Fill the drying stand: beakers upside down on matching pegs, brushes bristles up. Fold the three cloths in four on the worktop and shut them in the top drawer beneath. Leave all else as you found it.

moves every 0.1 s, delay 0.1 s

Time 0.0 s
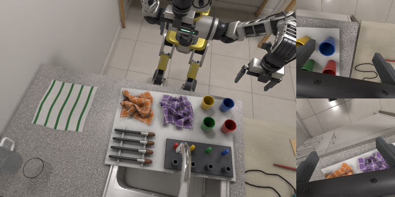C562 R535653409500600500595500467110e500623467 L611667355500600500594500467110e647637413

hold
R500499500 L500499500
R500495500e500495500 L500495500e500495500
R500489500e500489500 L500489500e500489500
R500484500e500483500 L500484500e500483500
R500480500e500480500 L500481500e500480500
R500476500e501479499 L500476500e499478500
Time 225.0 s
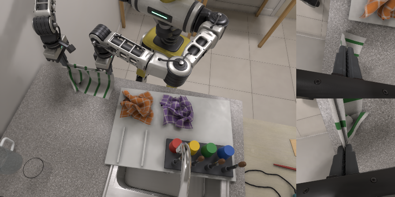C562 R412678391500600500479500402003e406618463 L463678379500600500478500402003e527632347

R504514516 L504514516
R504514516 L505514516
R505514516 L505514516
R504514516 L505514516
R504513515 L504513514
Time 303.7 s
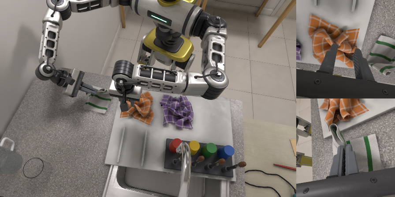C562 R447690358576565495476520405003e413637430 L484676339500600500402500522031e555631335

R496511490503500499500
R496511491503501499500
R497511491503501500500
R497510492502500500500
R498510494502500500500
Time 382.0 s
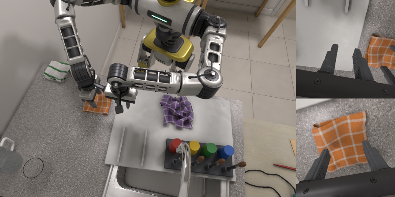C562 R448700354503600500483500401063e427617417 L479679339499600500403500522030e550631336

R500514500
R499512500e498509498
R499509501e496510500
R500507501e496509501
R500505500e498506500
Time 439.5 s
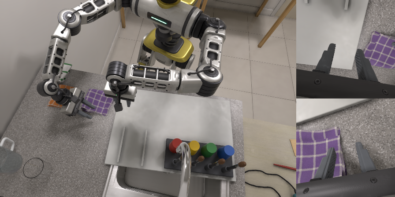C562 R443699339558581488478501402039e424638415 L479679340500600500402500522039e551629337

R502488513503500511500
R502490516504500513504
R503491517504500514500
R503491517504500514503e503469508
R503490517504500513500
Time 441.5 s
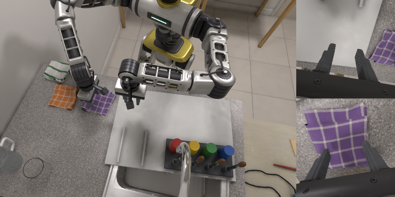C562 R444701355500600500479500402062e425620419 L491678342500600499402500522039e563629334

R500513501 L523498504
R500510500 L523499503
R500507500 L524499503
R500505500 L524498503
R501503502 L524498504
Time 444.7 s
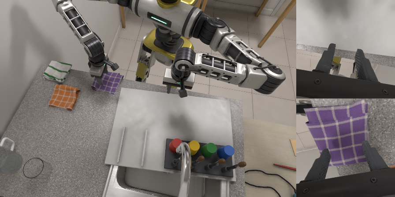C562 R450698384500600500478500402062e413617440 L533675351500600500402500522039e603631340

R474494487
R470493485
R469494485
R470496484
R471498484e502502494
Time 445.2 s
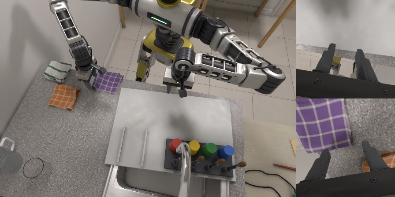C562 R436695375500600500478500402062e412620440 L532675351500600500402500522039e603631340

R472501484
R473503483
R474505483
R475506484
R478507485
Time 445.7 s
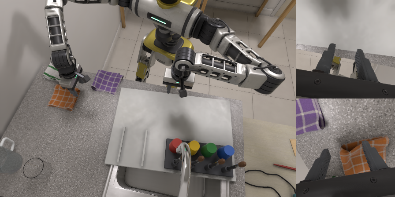C562 R422696366500600500478500402062e414624434 L532675351500600500402500522039e603631340

R481508487
R487511492
R493513496
R497514499
R500514500
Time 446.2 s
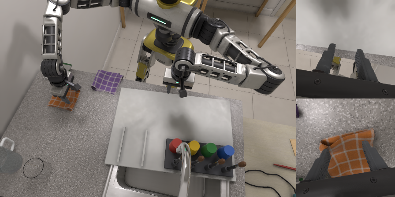C562 R415702361500600500478500402062e415629430 L532675351500600500402500522039e603631340

R500512500
R500510500
R500507500
R501504500
R504503500
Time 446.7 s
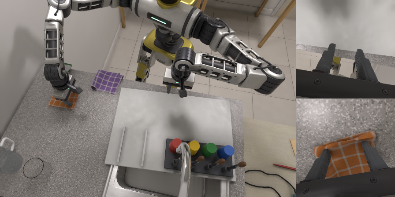C562 R415707360500600500478500402062e415631429 L533675351500600500402500522039e603631340

R507503500
R513502499
R518501500
R518501505e500492502
R515501512
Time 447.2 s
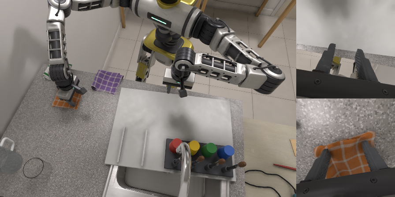C562 R421708361500600500478500402062e415629429 L533675351500600500402500522039e603631340

R511501519
R508501523
R507501525
R507501525
R506501525
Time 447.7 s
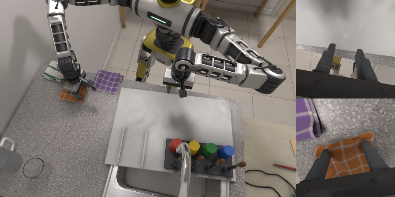C562 R425708372500600500478500402062e411626438 L533675351500600500402500522039e603631340

R506501525
R507501525e493505523
R507501524e494507523
R506501523e495503521
R505500522
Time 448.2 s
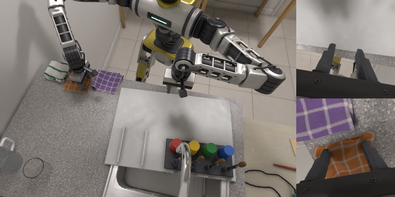C562 R428708385500600500478500402062e407627450 L533675351500600500402500522039e603631340

R504498516
R502495509
R501488504
R500482501
R500477501
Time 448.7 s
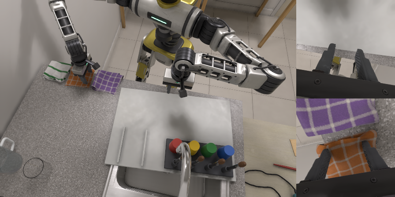C562 R430704391500600500478500402062e407625455 L532675351500600500402500522039e603631340

R500475502
R501475505
R501475509
R501475510e503490514
R501477510
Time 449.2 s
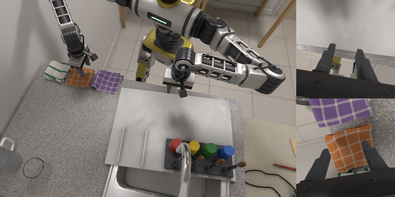C562 R430690394500600500478500402062e407621461 L532675351500600500402500522039e603631340

R501482508
R501488506
R500495503
hold
hold
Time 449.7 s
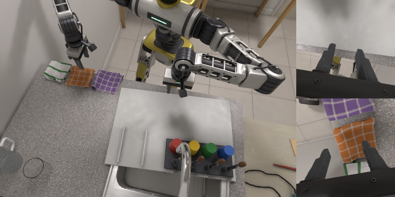C562 R430684397500600500478500402062e408619465 L532675351500600500402500522039e603631340

hold
B499500500
B492500500
B479500500
B464500500
B452500500
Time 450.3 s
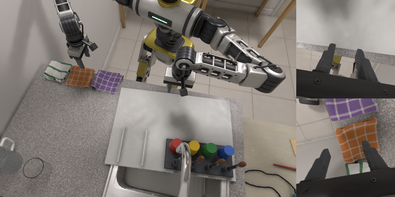C562 R433684401500600501478501402062e412619472 L535675355500600500402500522039e607631347

B444500500
B441500500
B442500500
B447500500
B456500500
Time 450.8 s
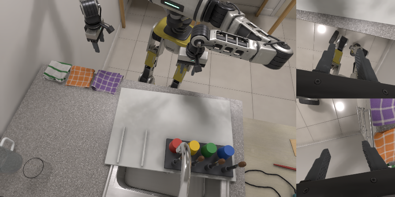C562 R449684428500600500478500402062e428619498 L552675382500600500402500522039e624631373

B469500500
B484500500
L499501498501500500500
hold
hold
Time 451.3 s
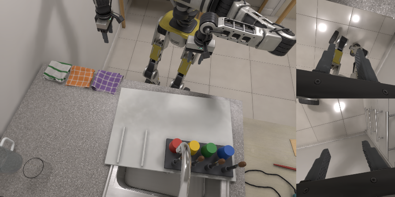C562 R455684437500600500478500402062e433619505 L558675391500600500402500522039e628631380

hold
hold
hold
hold
R500505500e500505500 L500505500e500505500
R500513500e500513500 L500513500e500513500
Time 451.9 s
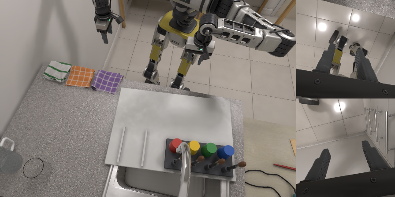C562 R455684437500600500478500402062e433620505 L558675391500600500402500522039e628632380

R500521500e500520500 L500521500e500520500
R500523500e500522500 L500523500e500522500
R500522500e500522500 L500522500e500522500
R500517500e500519500 L500517500e500519500
R500508500e500511500 L500508500
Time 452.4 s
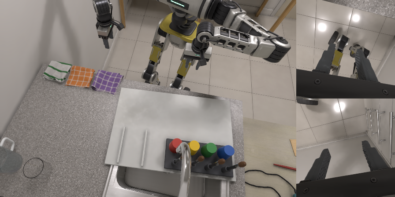C562 R455695437500600500478500402062e433631505 L558687391500600500402500522039e628643380

hold
hold
hold
hold
R498503499498500499500
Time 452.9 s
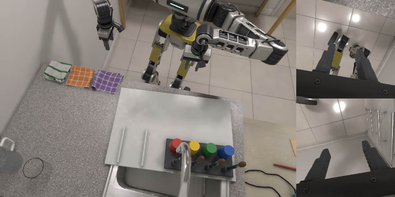C562 R455696437500600500478500402062e433632505 L558687391500600500402500522039e628644380

R495505499496499499496
R491508497493499498500
R487511495490498497494
R484515494487497495500
R482517494485497494496
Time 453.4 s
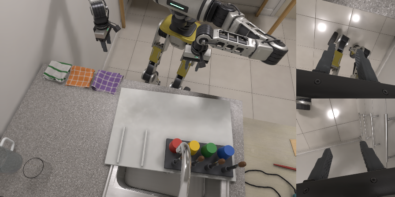C562 R450701435506599485481487403054e431639513 L558687391500600500402500522039e628644380

R480517493484498495500
R480516493484498495496
R481516493484497495500
R481516493484497495496
R481516493484497495500
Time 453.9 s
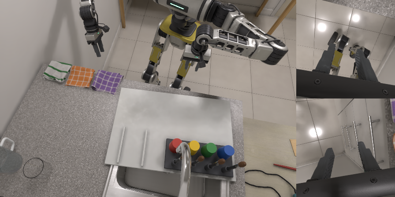C562 R439710430519589458482461410042e431649524 L558687391500600500402500522039e628644380

R481515493484497496497
R483516491484498498500
R485517488484499500500
R487517486484499502500
R488517484484499504497
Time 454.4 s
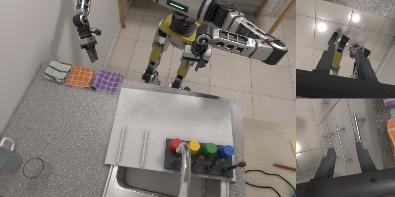C562 R431719424524572435483437424039e432655526 L558687391500600500402500522039e628644380

R489518484483500505500
R489518484483500505500
R489517485485500505500
R490515485485500505497
R493512487488500504500
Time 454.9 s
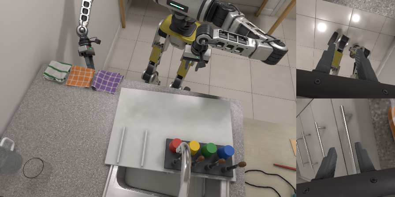C562 R425728415520551416488416447033e432666523 L558687391500600500402500522039e628644380

R495510491491500503500
R497507493492499502500
R496508496494500502500
R496505496495501501500
R497503497496501501500
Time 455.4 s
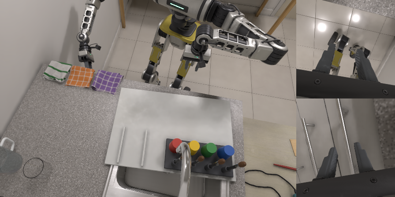C562 R423733411519539410491409458033e436682523 L558687391500600500402500522039e628644380

R498502499
hold
hold
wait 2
R500500499
hold
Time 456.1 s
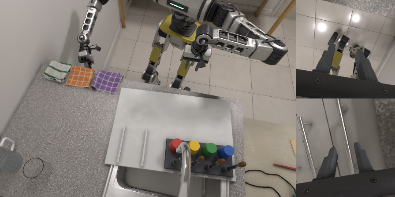C562 R422733411518538409491409460033e437685523 L558687391500600500402500522039e628644380

R500500499
hold
hold
R501501498e502506499
R501502495e503509497
R501504491e503510493
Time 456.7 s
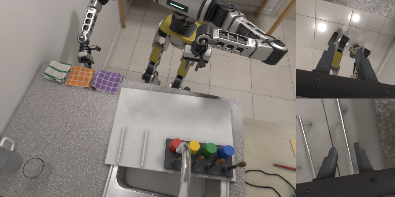C562 R423733410518538409491409460033e438687522 L558688391500600500402500522039e628644380

R502505488500500500497e503511490
R502506487500500500497e503513489
R502506486e504513488
R502505485e504513487
R503505486500500500497e504512487
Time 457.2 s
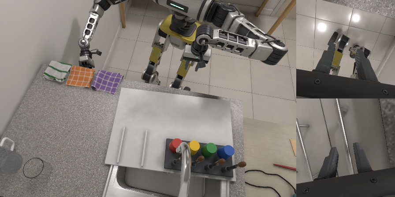C562 R424736403518538409491409460030e440693516 L558687391500600500402500522039e628644380

R502505488
R501504490500500500491
R501503494
hold
hold
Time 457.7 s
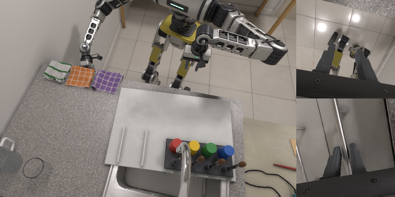C562 R425738398518538409491409460018e441696512 L558687391500600500402500522039e628644380

R500500500500500500491
hold
R500500500500500500494
R500500500500500500494
R500500500500500500494
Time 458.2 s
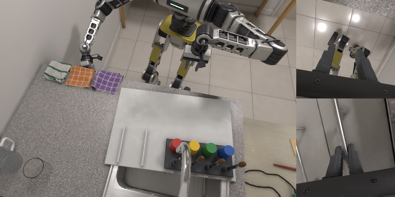C562 R425738398518538409491409460012e441696512 L558687391500600500402500522039e628644380

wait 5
R500500501
R500500502
R501500505
R502500509
R503500511
R504500514
R505500517
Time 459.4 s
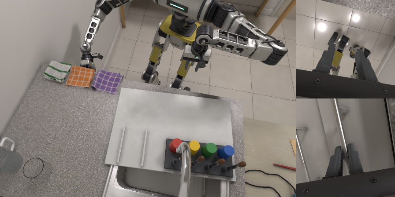C562 R426738402518538409491409460012e441695516 L558688391500600500402500522039e628644380

R505500519e506501518
R506500521e508503520
R507500523e508502522
R507500525e508500524
R507500526e509499524
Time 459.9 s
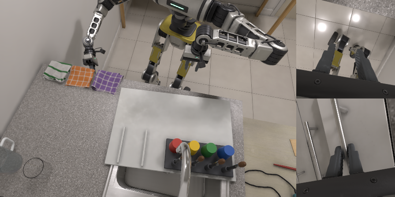C562 R428738413518538409491409460012e444696527 L558688391500600500402500522039e628644380

R507500526e510498523
R507500526e511499522
R507500526e512499521
R507500525e513499521
R507500525e515500520
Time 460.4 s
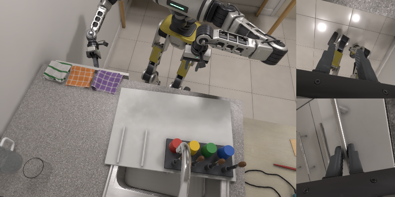C562 R432738428518538409491409460012e450695540 L558687391500600500402500522039e628644380

R507500525e516501519
R507500523e516503516
R506500519e516504513
R504500513e512504508
R503500508e508504505
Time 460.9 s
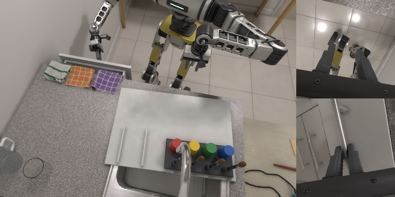C562 R434738439518538409491409460012e458697549 L558687391500600500402500522039e628644380

R501500504e504503502
R501500502e502501501
hold
hold
R501500503
R502500506e507503503
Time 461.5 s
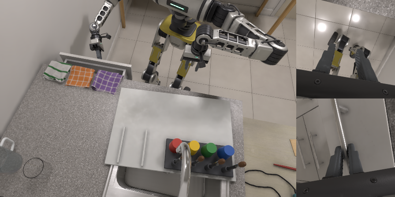C562 R434738440518538409491409460012e459698550 L558688391500600500402500522039e628644380

R504500512e513505506
R505500516
R506500520
R506500521e518502511
R507500522e522506510
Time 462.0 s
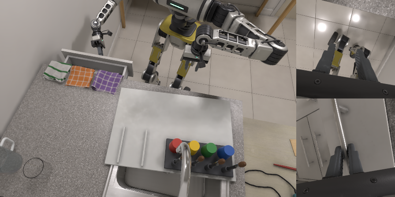C562 R436738449518538409491409460012e467699555 L558688391500600500402500522039e628644380

R506500521
R506500520
R506500519e518502507
R505500517e520506504
R505500515e516504503
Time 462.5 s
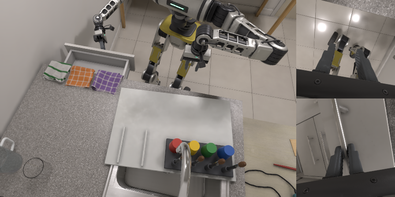C562 R439738459518538409491409460012e477700560 L558687391500600500402500522039e628644380

R504500513e513502503
R504500512e512503503
R504500512e512504502
R504500512e512504501
R504500511e512503500
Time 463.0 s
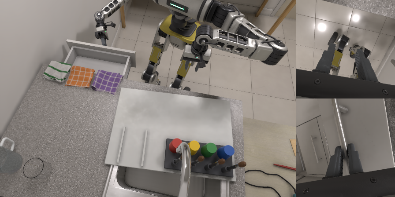C562 R440738466518538409491409460012e484702562 L558687391500600500402500522039e628644380

R504500511e512503500
R504500511e512504500
R504500512e512504500
R504500512e511503500
R504500511e511503499
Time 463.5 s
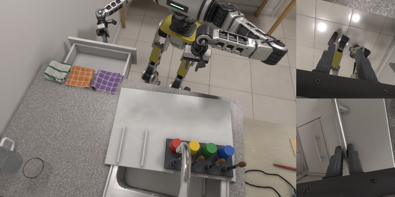C562 R441738472518538409491409460012e490704562 L558688391500600500402500522039e628644380

R504500510e510504498
R503500509e509504498
R503500507
R502500504
hold
